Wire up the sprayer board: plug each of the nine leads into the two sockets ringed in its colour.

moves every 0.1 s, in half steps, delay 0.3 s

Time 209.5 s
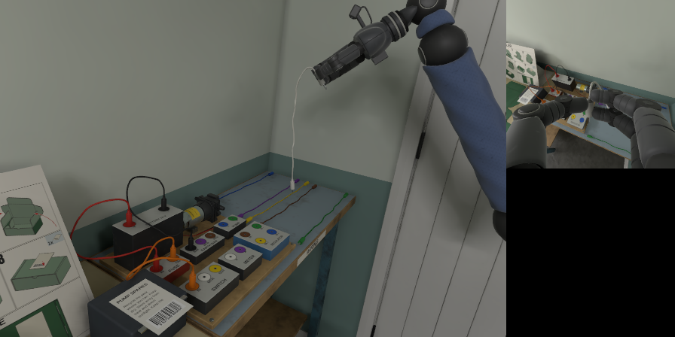C519 R538508460423562514523507597003t500485658i515509661m485513660e657571422

R485508463506494510500
R488518470506496509500
R490530474505498507500
R491540478
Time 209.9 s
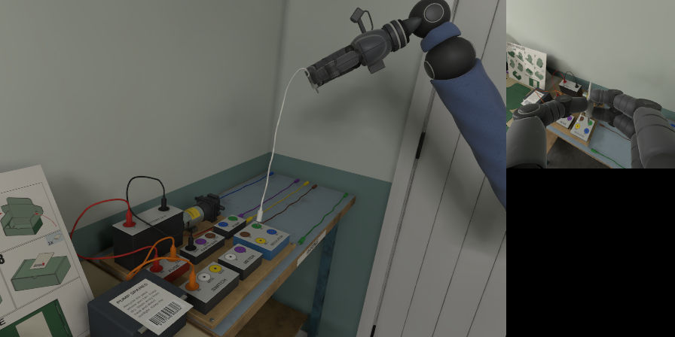C519 R532509450417554513516502599003t500485658i515509661m485513660e665573417

R488534481501498502500
R479522474499496503500
R463524461501496502500
R450536453500496500500
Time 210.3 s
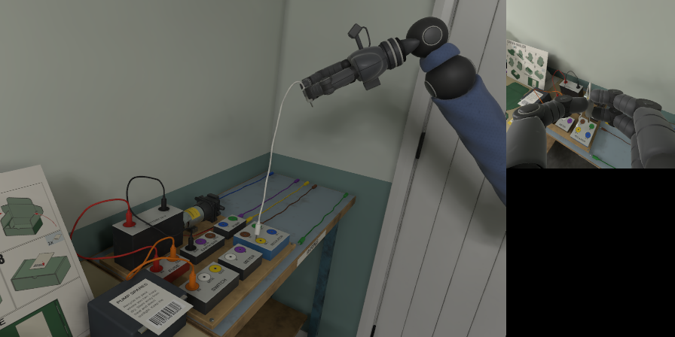C519 R530517446415550513515500599003t500485658i515509661m485513660e676575429

R444548460500496500500
R442554452500496500500e489498498
R448560454501496502500e494500496
R449564458501496502500e497502469
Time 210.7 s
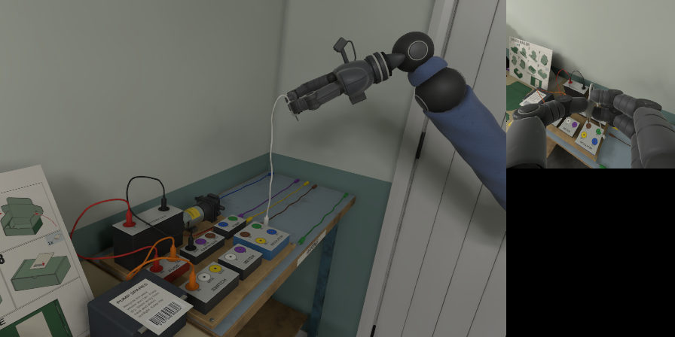C519 R520524439414550510512500599003t500485658i515509661m485513660e676575429

R452568459500494500500e498502462
R455572462e500500468
R461578466500496500500e504502471
R464580469500494500500e504502477
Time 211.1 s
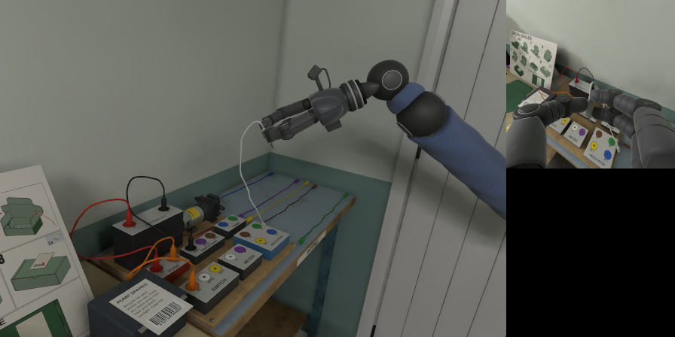C519 R508539430414550508509500600003t500485658i515509661m485513660e674575428

R468584474500494500500e506502483
R472586479500496500500e506500487
R478590481500496500500e508500493
R482590486500494500500e509502496
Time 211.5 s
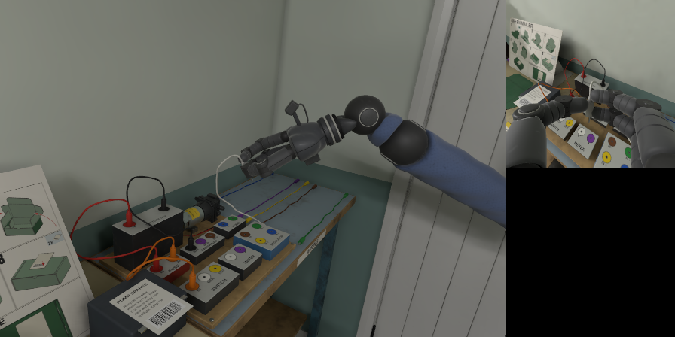C519 R499556422414550505505500600003t500485658i515509661m485513660e674575422

R486590491e509502501
R492588495500496500500
R497576497500496500500
R499560498500496500500
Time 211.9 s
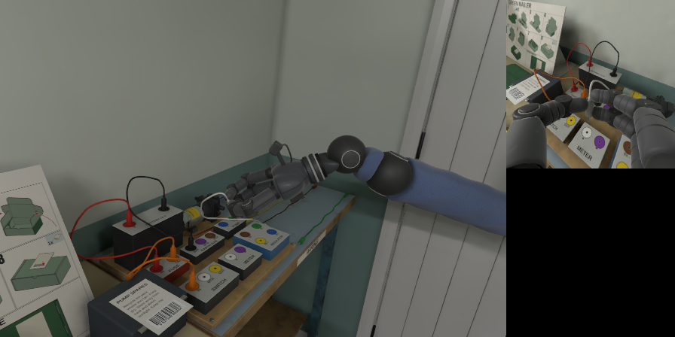C519 R493576419414550502502500600003t500485658i515509661m485513660e675575420

R501540497
R502524499
R502510499
hold
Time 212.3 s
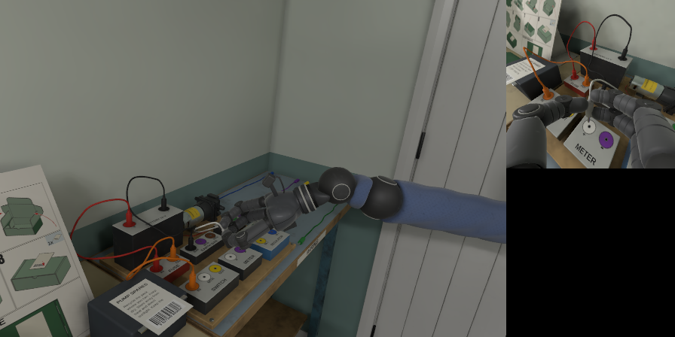C519 R492592418413550500499500600003t500485658i515509661m485513660e677576420

hold
hold
hold
hold
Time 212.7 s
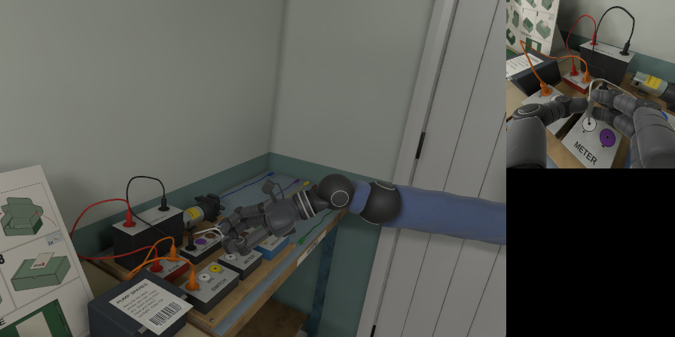C519 R492595418413550499499500600003t500485658i515509661m485513660e678576420

hold
hold
R502508499
R500516500t500506497
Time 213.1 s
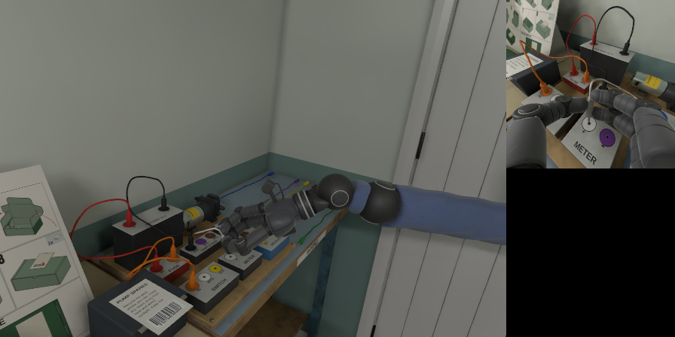C519 R492595418414550499499500600003t500485658i515509661m485513660e678576420

R498514501m500495498e497500510
R497508499i500495497
R499506498t500506498
R500502496
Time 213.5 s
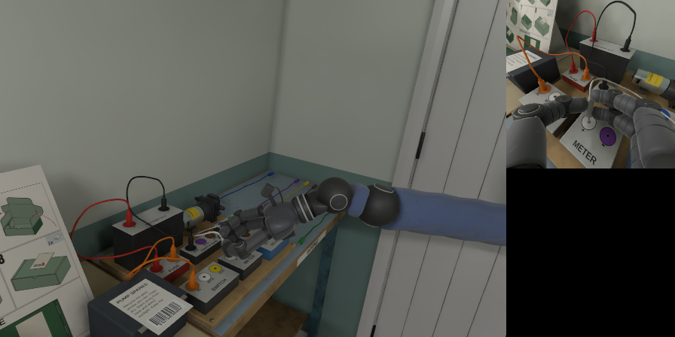C519 R492598418414550499499500600003t500485658i515509661m485513660e678576420

R506498498
R512496497
R514496499t500505497
R514496499t500504498i500496498m500497498
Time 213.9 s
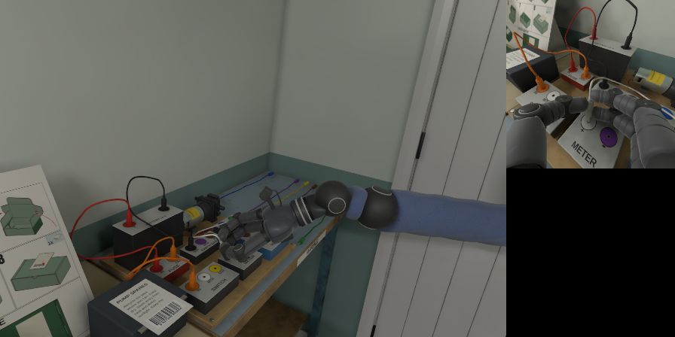C519 R491599418413550499499500600003t500485659i515509661m485513660e678576421

R514498499
R514500499
R514504499
R514508499t500506497i500495498m500496499
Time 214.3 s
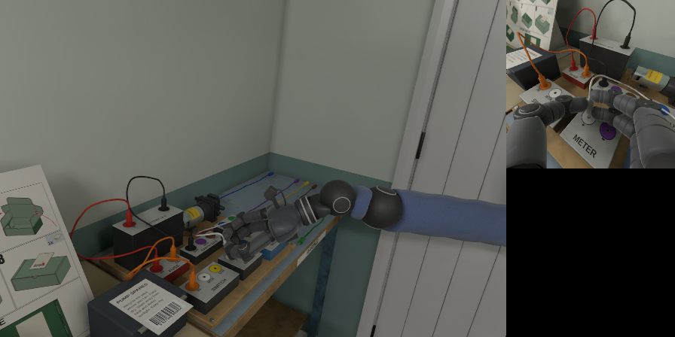C519 R494598418413550499499500600003t500485659i515508660m485512660e680576420

R514508499
R513506499501500497500
R508504499501500487500
R502500499500500472500
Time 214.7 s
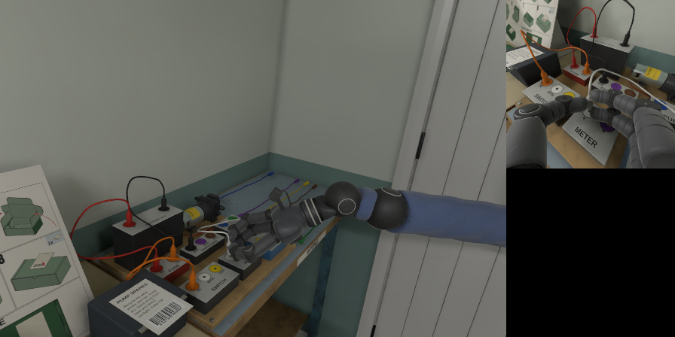C519 R496599418413550499499500600002t500485659i515508660m485510659e682576420

R500498500500500466500
R500498500501500463500e441490508
R502498499501500463500
R500498500501500465500
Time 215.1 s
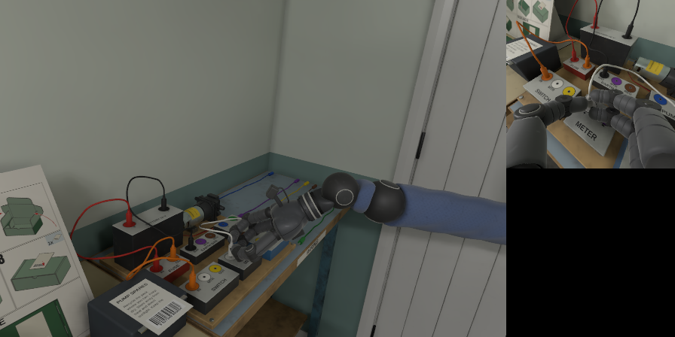C519 R498599418421561499499500600001t500485660i515508660m485508659e680576420

R500498500501500465500
R500498500501500465500
R501506497500500478500
R501516497
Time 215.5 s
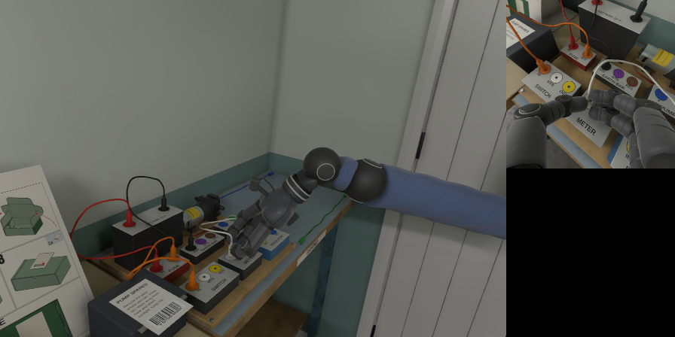C519 R498599418439579499499500600001t500484660i515508660m485508659e667574421

R504522499501500497500
R504528500
R502534499
R503532497
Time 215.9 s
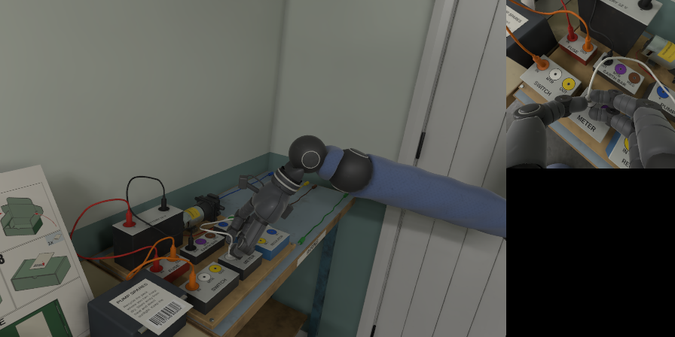C519 R498600418449586499499500600001t500484660i515508658m485508659e658571420

hold
hold
hold
hold
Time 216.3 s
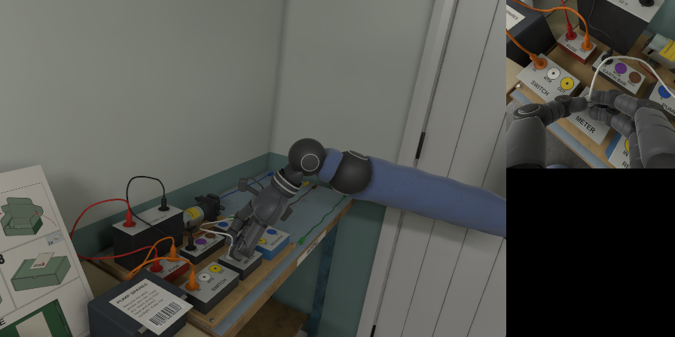C519 R498601419449586499499500600002t500484659i515509657m485508659e658571420

R505518496
R505508496t500503498i500500503m500504501
R505504496t500497499i500508503m500510501
R505502496t500494500i500512503m500512501
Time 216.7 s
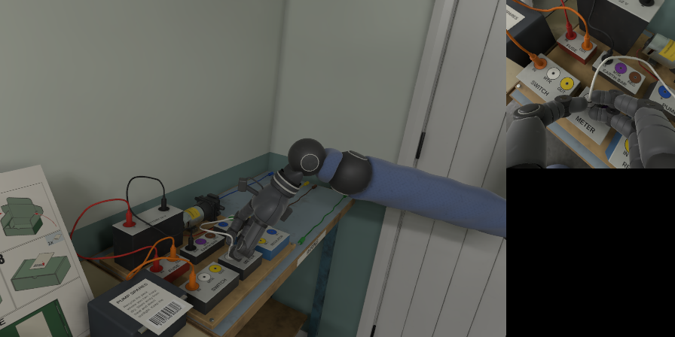C519 R498601419449586499499500600002t500484659i515509657m485508659e658571420

Rt500493500i500513503
R506498498t500496500i500513504
R510488498i500508503
R514472499i500501501
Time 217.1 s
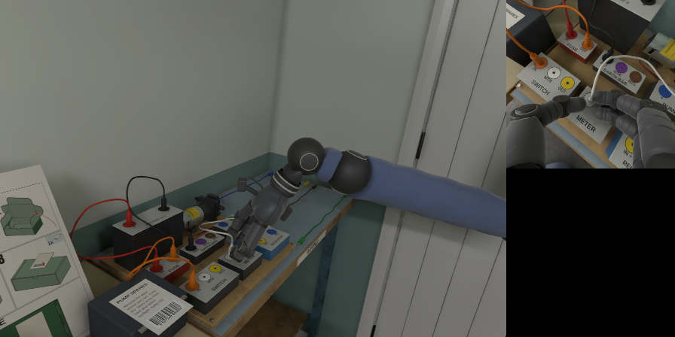C519 R498601418450587500499500600012t500480659i515513657m485518660e658571420

R520458501i500498500
R524446506504500499500
R525442516515498490500
R525444525527496481500
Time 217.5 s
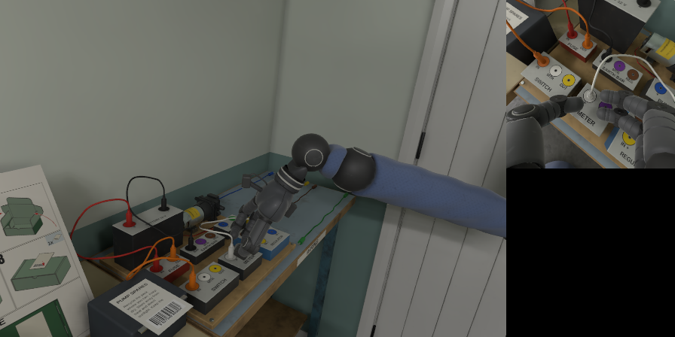C519 R500599419450587500499500600021t500478659i515523661m485520660e659572420

R525450537532492477500
R531460559528482468500
R534472575522472457500
R530494576509462456500e461494455
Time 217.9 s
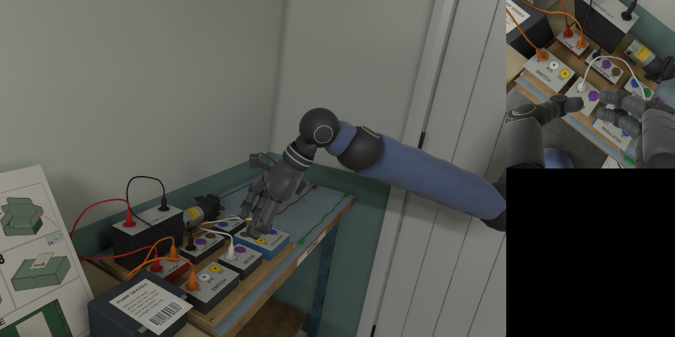C519 R506586423457590511496486599020t500478659i515521660m485521660e656570437

R524516572497458458500e464498430
R518536557487456462500
R512544541483456468500
R506540521487468477500
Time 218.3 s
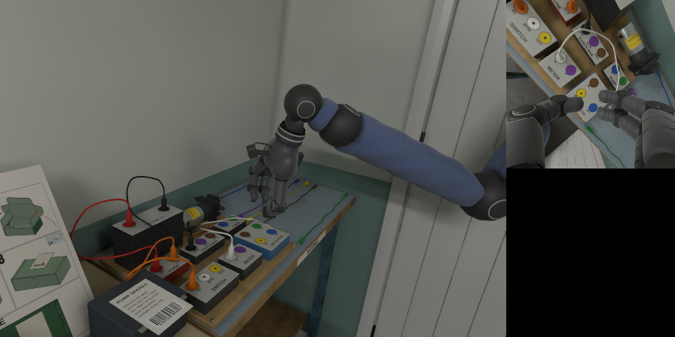C519 R513583440481597515468480592020t500478659i515521660m485521660e647566442

R503528507493480488500
hold
R503500497499498498500
hold
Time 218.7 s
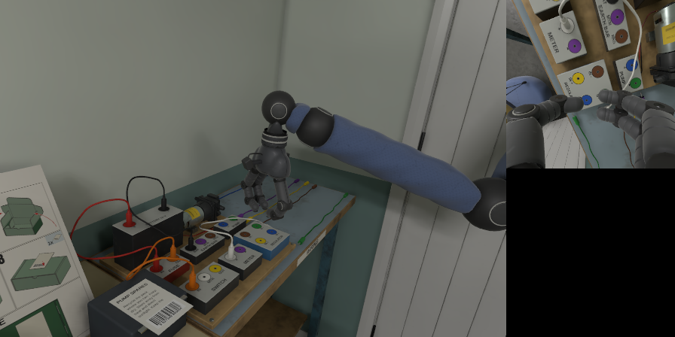C519 R515592447499600501441499581020t500478659i515521660m485521660e639564426

hold
R517492472502516506500
R533490446502530510500
R534514444501520504500
